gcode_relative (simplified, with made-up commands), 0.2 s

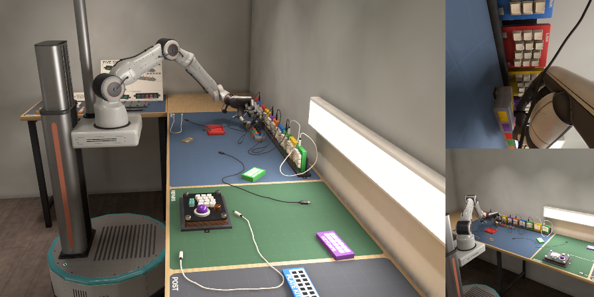R 778 156 38, 17 -80 -58, 97 2 26, 0, tips 20 54 154, 26 77 157, 9 64 89, -15 62 79, -32 60 72. Base. Camera 350 -1856 659, 12 93 -35, 99 -13 1

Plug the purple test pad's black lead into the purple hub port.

G91 G1 X0.5 Y0.1 Z4.6
